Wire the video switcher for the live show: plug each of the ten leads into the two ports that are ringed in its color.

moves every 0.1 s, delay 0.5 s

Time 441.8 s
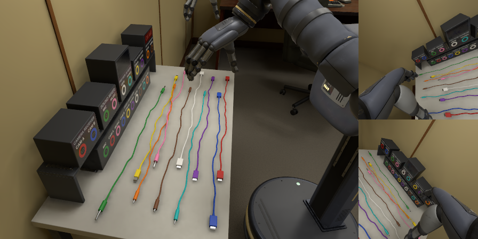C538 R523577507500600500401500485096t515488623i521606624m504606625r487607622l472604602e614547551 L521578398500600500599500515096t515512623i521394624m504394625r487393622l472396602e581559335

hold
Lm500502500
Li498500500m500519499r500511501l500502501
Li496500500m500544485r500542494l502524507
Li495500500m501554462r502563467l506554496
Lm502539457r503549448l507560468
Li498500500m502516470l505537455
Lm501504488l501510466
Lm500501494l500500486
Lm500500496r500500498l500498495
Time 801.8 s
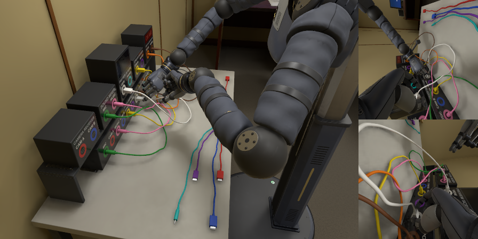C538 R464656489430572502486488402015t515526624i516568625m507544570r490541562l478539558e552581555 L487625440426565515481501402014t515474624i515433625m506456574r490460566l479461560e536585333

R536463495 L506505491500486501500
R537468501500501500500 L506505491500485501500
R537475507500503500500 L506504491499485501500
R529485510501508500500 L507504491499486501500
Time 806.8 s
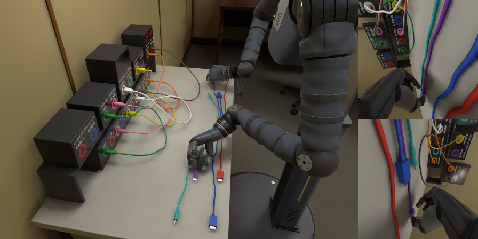C538 R545666543496559581400497497015t515526624i515568625m506544574r490541565l479539559e600591565 L515666396482559421598503480011t515472625i515435626m506456575r490460566l478461560e583617359

Rt503514497i502487497r500500497l501500497 Lt503500500
Rt503509498i502491498m500500497 L500500500500501500500t503495500i501506500
R501501500500499500500t502503500i501495499m500500497r500500497l501501497 L499500500500503500500t502495500i501507500
R502500499500497499500t501500501i500497500m500500497r500500497 L499501500500505500500t502494500i501507500
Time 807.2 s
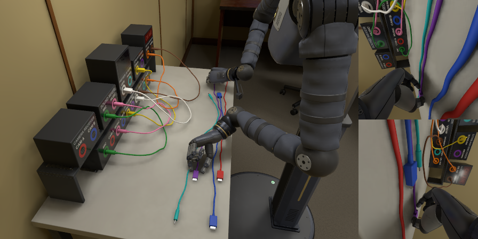C538 R545667543495559581400497497015t513526624i515568625m506544574r490541565l479539559e600592564 L515667396482559421598503480011t513472624i515435626m506456575r490460566l478461560e583617360

Rt501501500m500500497l500500498 L499501499500504500500t501495500i501507500
R501501500499499500500t501502500i500496499m500500497r500501497l500500498 Lt501497499i500505498r500500499l501500499
Rt501504500i500495499m500500497 Lt501493498i501508497m500500497r500500497l501500498
R500500500i501495499l500501498 Lt502492497l501500497
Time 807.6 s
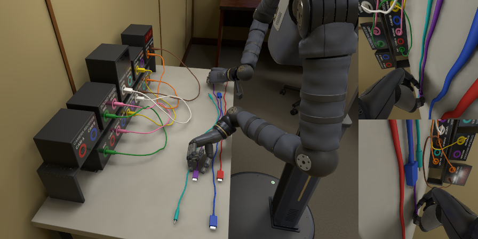C538 R545667543494558581400496496004t514534622i516562624m506544571r490541563l479539557e600592564 L515667396481559421598503479010t514472624i515436626m506456575r490460566l478461560e583617360

Rt502504499m500501498r500501499 Lt501492498i501508498m500500497r500500497
Rt502505499i501494499l500501499 Lt501496499m500500497r500500497l501500497
R500499500 L501499501m500500497r500500497
R500497500 L501497501t501496499i501506498m500500497r500500497l500500498
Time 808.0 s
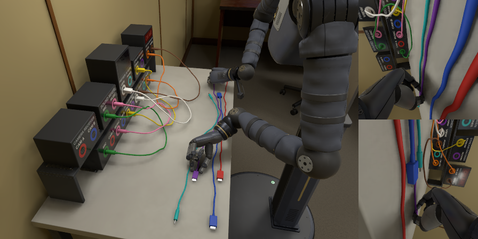C538 R545667543492558581400497493005t514533623i515562625m506544567r490541559l479540554e600591565 L514667396477559422597503474004t514468625i516441627m506456575r490460566l478461560e583616357

R499493499 L500494502i501504498m500500497r500499497l500499498
R499490498t501502500i500498500m500500502r500500501l501500501 L500491502t500498500i500503499m500500497r500499498
R499488497r500500502l501499502e496496503 L501488503m500500499r500498500
R500488497m500499503 L501487502l500500501
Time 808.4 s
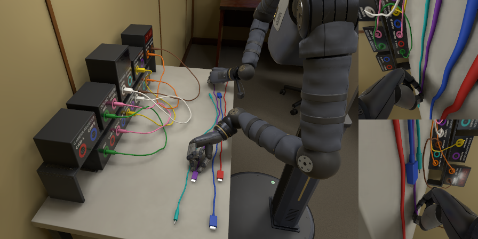C538 R545667543492559581400496493004t514534624i516561625m506545564r490542558l478541552e601591565 L514667396477559422597504474000t515463623i516445625m506456571r490460562l479461557e583616357

R499490498t500502499i500498499r500499501 L500490502m500500501r499500501
R500494499t500502500r500499501l500500501 L500494502t500497499
R500497499t499501501i500498501m500500507r500499507l500499506
Ri500500501m500500507r500499506
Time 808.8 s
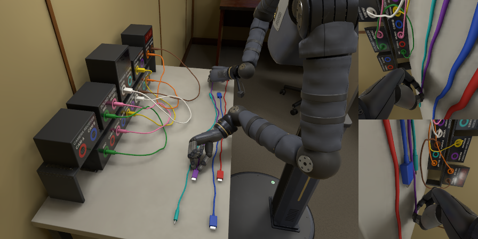C538 R545665542492559580400497493002t515535624i516559625m506545564r490542558l478541552e601590566 L514666396477559422597503474000t515464624i517446625m506456567r490460559l479460554e583616357

Rt499502501i500498501
Rt500504500i500496500
Rt500493500i499506500
R500502502500502500500t500487500i499512500 L500503499500498500500
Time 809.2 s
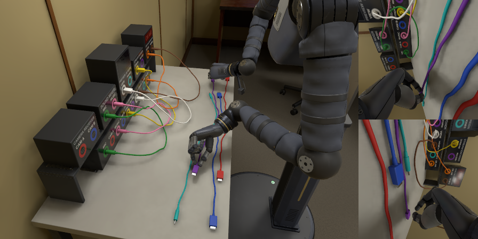C538 R545661541492559580400497493000t516538623i516556624m506543567r490541560l479540554e600589567 L514661397477559422597503474000t515464624i516446625m506456567r490459560l479460555e584616357

R499504504500504500500 L500506497500496500500
R499506506500505500500 L500510496500495500500
R499509506500505500500 L500512496500494500500
R499512505500504500500 L500511497500495500500
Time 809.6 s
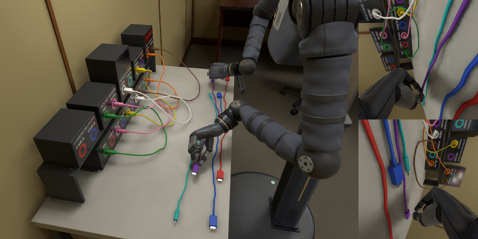C538 R545661541492559581400497493000t515540625i516555626m506543574r490540566l479539560e600589567 L515661397477559422597503474000t515464624i516446625m506456567r490459560l478460555e583616357

R499512503500503500500 L500509498500497500500
R500509501 L500506499
R500506500 L500504500
R500503500
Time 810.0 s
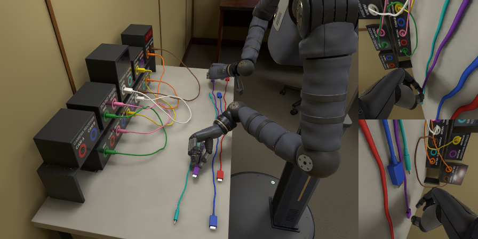C538 R545662543496559581400497498012t515528624i515566626m506544574r490540566l479539560e600590566 L515663396481559421598503479000t515464624i516446625m506456567r490459560l478460555e584617359

hold
R500501500t502500500 Li501504499
Lt501496499
Rt503500500i500500499 L500500500i501505499
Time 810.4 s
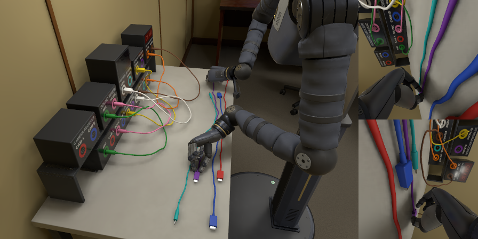C538 R544667544500559581400497502013t515527624i515566626m506544574r490540566l479539560e599592564 L515667395485559420599503484000t515464624i516446625m506456567r490459560l478460555e584618362

Lt501495499m500500499r500499499l500499499
hold
Rt504500500 Li501505498
L500500500
Rt505500500
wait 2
